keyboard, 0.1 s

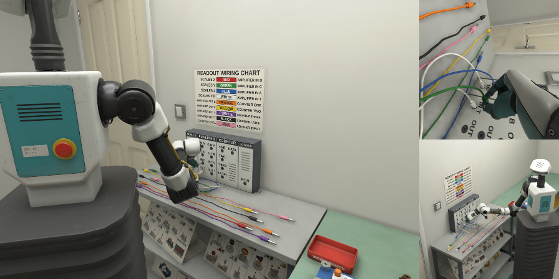R -88 492 1239, 43 73 54, -79 0 62, 2, tips 15 34 124, 16 57 126, 7 45 63, -10 43 56, -22 42 51. Base. Camera 595, -1 28 96, 100 2 0

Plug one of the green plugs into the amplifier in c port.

> x2 thumb 0 -3 1 index 0 3 1
